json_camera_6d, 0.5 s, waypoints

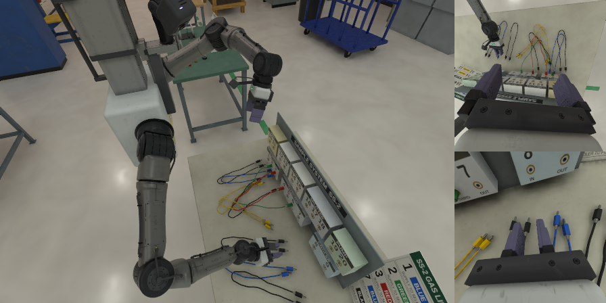R 205 414 904, 90 16 42, 18 73 -66, 25. L 95 -141 803, -22 84 50, -6 -52 85, 94. Base. Camera 1033, -6 -67 -74
{"right": {"position": [0.205, 0.414, 0.904], "rotation": [0.409, -0.666, -0.624, 0.176, 0.728, -0.662], "gripper": 0.025}, "left": {"position": [0.095, -0.141, 0.803], "rotation": [-0.975, -0.153, -0.164, -0.061, -0.521, 0.852], "gripper": 0.094}, "base": [0.000, 0.000, 0.000]}

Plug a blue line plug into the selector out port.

{"right": {"position": [0.200, 0.490, 0.873], "rotation": [0.406, -0.656, -0.637, 0.138, 0.733, -0.666], "gripper": 0.025}, "left": {"position": [0.095, -0.141, 0.803], "rotation": [-0.975, -0.153, -0.163, -0.061, -0.521, 0.851], "gripper": 0.094}, "base": [0.000, 0.000, 0.000]}
